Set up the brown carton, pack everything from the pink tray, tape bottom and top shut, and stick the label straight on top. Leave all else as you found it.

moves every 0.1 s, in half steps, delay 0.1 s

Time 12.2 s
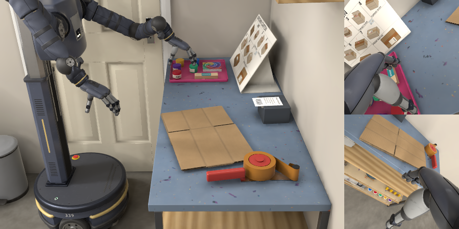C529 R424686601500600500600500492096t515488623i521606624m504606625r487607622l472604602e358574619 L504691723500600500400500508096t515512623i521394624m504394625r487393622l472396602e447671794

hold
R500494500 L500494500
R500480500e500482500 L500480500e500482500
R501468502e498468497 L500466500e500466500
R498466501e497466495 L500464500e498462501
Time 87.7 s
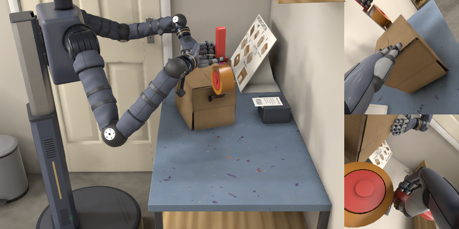C529 R535640608596505527473494596016t512528625i521559625m504560625r487561622l472561609e440689560 L513683694515597482474521594029t555396574i527356597m504347602r482355597l461377585e433660756

R500502506530498500500t499531487i499487494r501495498l501496499 Li500504504m500512512
R500500506530498502500
R500500506530498502500t503533487i499491496m501496498l501494498 Lm500511511
R500500506526498500500t505534487i499494498m501497499r500495498
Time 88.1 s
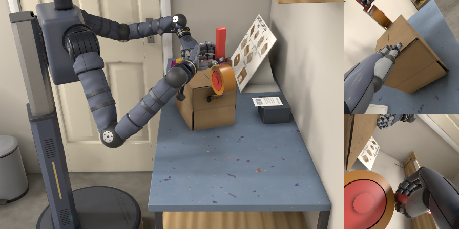C529 R535640609596501528473477593017t508525624i521554623m504558625r488561622l472563610e438693566 L513682694515597482474521594029t555396574i527357597m504347602r482355597l461377585e433660756

Rt507535488i499496499m500498500 Li500503504m500510511
R502500504t509536487m500499500r500495498l500493498
Rt510536487
R502498504504500502500t511536487i500497499l499493498 Li500504504m500509509
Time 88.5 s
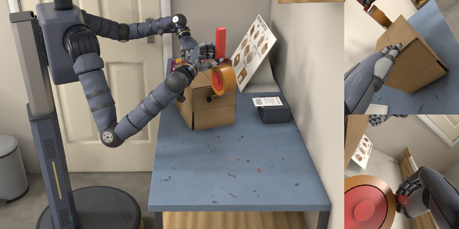C529 R535640609596498529472470591017t507524624i520553623m505559625r488562622l473564610e437696571 L513683694515597482474521594030t555396574i527356597m505346602r482355597l461377585e433660756

Rt511536487r500495498 Lm500510510
Rt512536487l499494499
R500494506502498500500l498494499 Li500503503
R503482512500498500500t513537487r500496499 Lm500510509
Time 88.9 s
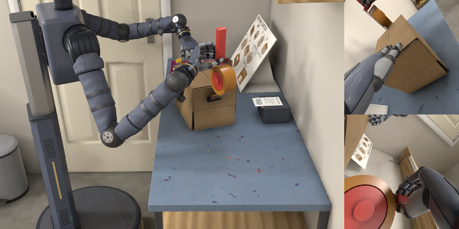C529 R535640609596498528472469591017t508524624i521553623m505559625r488563622l473564610e437696571 L513683694515597482474521594029t555396574i527357597m505346602r482355597l461377585e433660756

R505470516498500500500t514537487i500498499l498493499
R507466518498500500500
R505466516498500498500t515537486r500495498 Lm500511510
R501466516498498498500l497492499e526490496 Lm500511511
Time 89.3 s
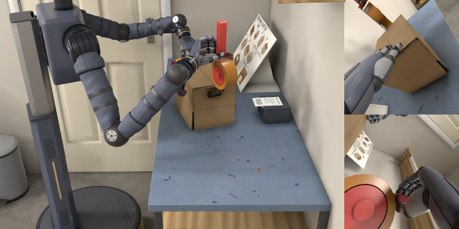C529 R536635611596498528472473592017t509524624i521554623m505559625r488563622l473564610e441693568 L513683694515597482474521594029t555396574i527356596m505347601r482355597l461377585e433660756

R497468520494498498500t515537486m499498500
R494478528486500497500t515537486 Li500504504
R492486535477500494500l497491498 Lm499512512
R493492539474500494500t515537485r500496499l496491498
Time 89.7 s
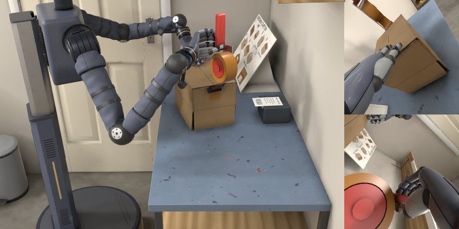C529 R535629615596498529471488595018t512524625i521555623m504560625r488563621l473563610e447688563 L513683694515597482474521594029t555396574i527357597m505347602r482355597l461377585e433660756

R491494541472500494500m500497499 Li500504505
R491496545472500494500i499496499l496493499 Li500504505
R491500547474500494500l496494499 Lm500511511
R489502547474500494500l496495499 Li500504504
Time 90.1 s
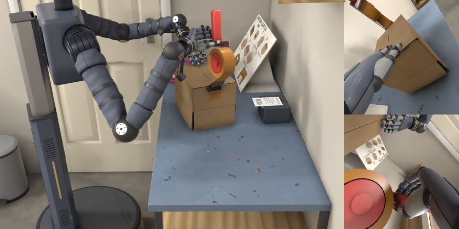C529 R533629623596499528472512595018t514525625i521556624m504560626r488562621l473561610e452681558 L513682694515597482474521594029t555396574i527357597m504347602r482355597l461377585e433660756

R489506547472500494500t512536486
R489508547471500492500i500494498r500496499e528478498
R489510549471500492500 Li500503504
R491512549472500494500m500496499
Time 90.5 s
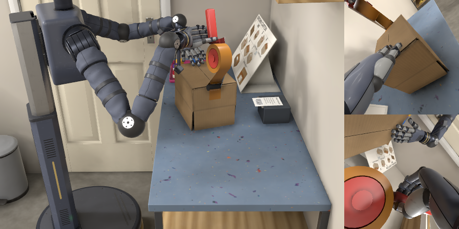C529 R531630633596499528474536590018t516526625i521557624m504560626r488562621l473561610e458675557 L513682694515597482474521594029t555396574i527357597m504347602r482355597l461377585e433660756

R491512547472500494500
R491514545474500494500 Li500503503
R491518547474500494500 Li500504504
R490520553472500494500e541490535 Lm500511511
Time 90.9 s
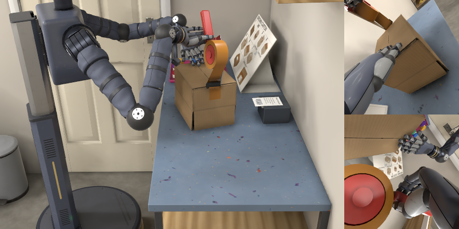C529 R528632641596500528477554581018t516527625i521558625m504561626r488562622l472560610e464671558 L513683694515597482474521594029t555396574i527356597m504347602r482355597l461377585e433660756

R489516549476500494500t509534486i499492497m500495498
R494508532488500497500
hold
hold
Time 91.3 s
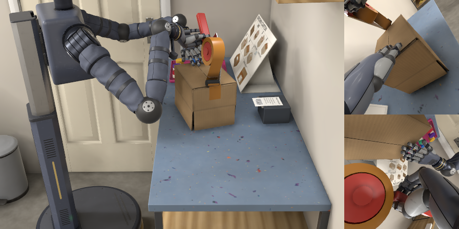C529 R526635649596500527480568571018t516527624i521558625m504561626r487562622l472560610e472668564 L513683694515597482474521594029t555396574i527356597m504346602r482355597l461377585e433660756

hold
R500508534500500502500t508534486l498495499 L502498504
R493510571498500500500 L498482500508498503500
R488506589 L479482485504488502500
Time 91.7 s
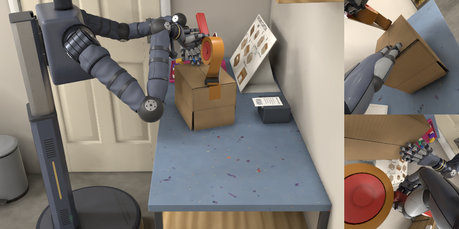C529 R525636655596500527480569570018t516527624i521558624m504561626r487562622l472560610e475669571 L513680694514598484474520594026t555396574i527360600m504351607r482355597l461377585e434659756

R486502591e530514588 L454490467496474498500i500498498m500507507
R482500583e524512587 L430502441489462493500i500497497m500506506
R479500576e517508577 L416514422485456491500i500497497m501503503
R481500568l499495498e513506569 L422520409481454489500m501500500
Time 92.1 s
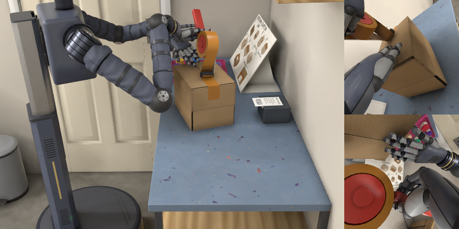C529 R522636672596500527480570569018t516527624i521558624m504561626r487562622l472560610e481670585 L503680685521596483455526585024t555396574i527358598m503357613r482355597l461377585e427664761

R482500565 L433522406481452489500i500499499m502498498e453586457
R485502567 L453522405479450489500m502497497e458604417
R483502569t508534486i499493498l499494499 L473522404479446487500m502497497
R481502572 L493524404479444487500m501497497
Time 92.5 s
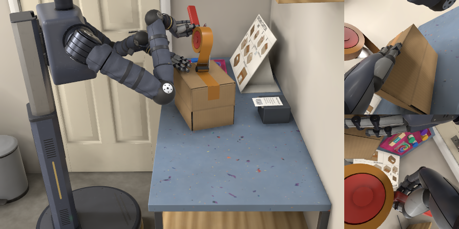C529 R518636686596500527480569569018t516527624i521558624m504561626r487562622l472560609e483670601 L491684665537591479431542559026t555396574i527356597m505354610r482355597l461377585e416682752

R481500572 L508524409479446489500m500494493
R481500572e506484554 L512526439487464493500m499494494
R483502571e515466539 L510528477
R490502551e514472521 L508526499500498498500m499498498
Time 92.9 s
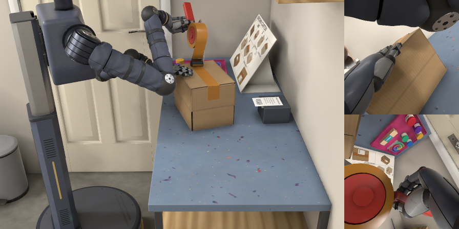C529 R514636701596500527480569569018t516527624i520558625m504561626r487562622l472560610e484667614 L492689649549585481420552529029t555396574i527356597m505347603r482355597l461377585e407698724

R496502522 L504524504m500502502r500499499
R500502502 L502522502r500501501
Li499502502m500502501l499502503
hold
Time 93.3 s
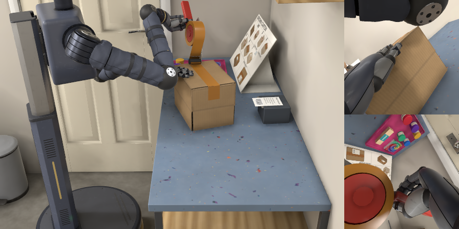C529 R513636706596500527480569569018t516527624i520558625m504561626r487562622l472560610e486663618 L493691649551584481422555529031t555396574i527354594m504345600r482353595l461375582e405699724

Rt507534487i500493498m501494498l501494498 Li500503503m500502502l499503504
R502502502502500502500 Ll499503503
R501500508496500498500t507532487i500494498 Li500504504m500501501r500503503
R499498518486502495500 Lm500502503l498503503
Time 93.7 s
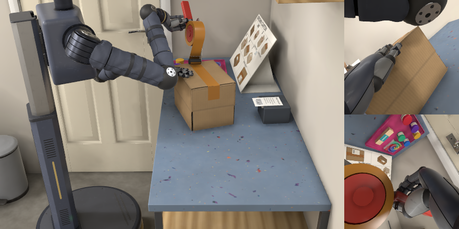C529 R513636707596500527481571568018t516527624i520559625m505561626r487562622l473560610e487662619 L493691649552584481422555530031t555396574i527355594m504345600r482353595l460375583e405699724

R497494518479502493500t506531488m500495498l500493498 Lr500504504l499505505
R499492510476504494500t505530489e516456523
R502490500474504494500t504528489i500490497m500494497e521442513 Lm500503504l499505505
R504488496472504494500t502527490i500488497m500493497r500497499e523432508 Li499504504
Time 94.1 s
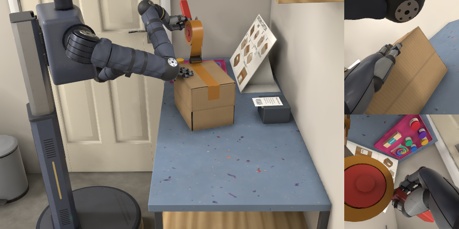C529 R512634709597500525487584553016t520531624i520563626m504562626r488560621l473556609e490652624 L493691649552583481422555530030t555396574i527355595m504346601r482354596l460376583e405699724

R504486494472504494500t500525490i500485495r500497499e521430507 L500516502501498508500i499504504m499503503r500504504l499504505
R504486496472504494500t497523491i499483494m500492496e517428509 Li499504505r500504505
R502482500472504494500t495521491i499481493e513428511 Ll499505505
R500478506472502494500t493521491l500503501e507428518 Li500506507r500504505l500505505
